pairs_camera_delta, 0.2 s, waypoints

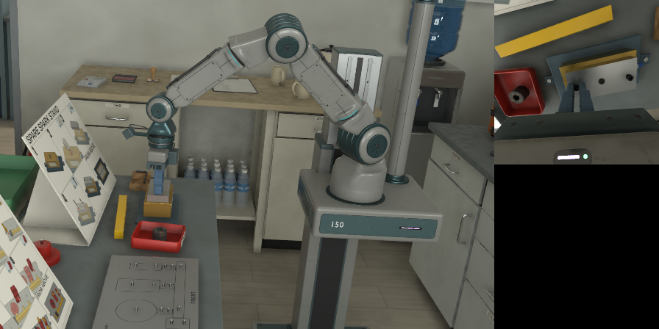R -234 64 1684, -9 94 34, 7 -34 94, 8. Base. Camera 734, 9 -94 -34

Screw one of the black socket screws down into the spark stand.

position x=+0 y=+0 z=-1 rotation rx=-3.2 ry=+30.0 rz=+10.7 grip=-8 | base forward=+0 left=+0 turn_left=+0.0
